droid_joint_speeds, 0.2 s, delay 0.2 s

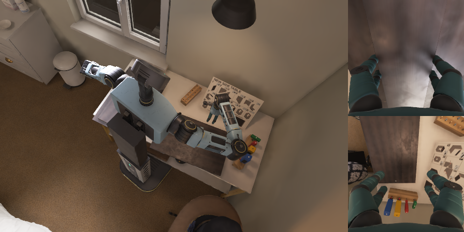R joints 59 71 -70 123 -104 87 -147, 390 -268 1105, 0 0 -100, 96 30 0, 85, tips 19 -50 131, 19 50 131, -19 50 131, -19 -51 131. L joints -9 65 -57 108 28 -49 -22, 194 307 822, 0 1 -100, -21 98 0, 103, tips 19 58 131, 19 -62 131, -19 -61 131, -19 58 131. Torso joints 914. Base. Camera -315 -355 2448, 36 19 -91, 62 -78 8

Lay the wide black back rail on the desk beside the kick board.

[0.00, 0.00, 0.00, 0.00, 0.00, 0.00, 0.00, 0.25, 0.000, 0.000, 0.000, 0.000, 0.000, 0.000, 0.000, 0.000, 0.000, 0.000, 0.000, 0.000, -0.02, 0.09, 0.01, 0.12, 0.01, -0.03, 0.05, 0.21, 0.000, 0.000, 0.000, 0.000, 0.000, 0.000, 0.000, 0.000, 0.000, 0.000, 0.000, 0.000, 0.000, 0.000, 0.000, 0.00]
